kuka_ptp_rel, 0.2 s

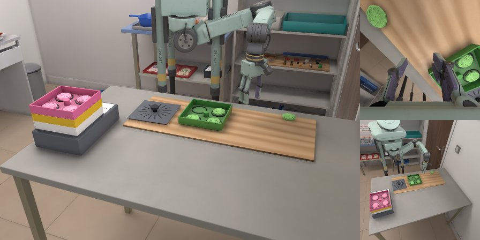R joints -108 106 83 117 72 89 -53, 514 307 97, 0 -1 -100, 68 -74 1, 60. Torso joints 617. Base. Camera 1719 247 656, -86 -16 -49, -17 99 -2

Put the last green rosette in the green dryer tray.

PTP_REL {A1 -0.11, A2 -0.41, A3 1.96, A4 -5.75, A5 1.37, A6 0.26, A7 2.30}
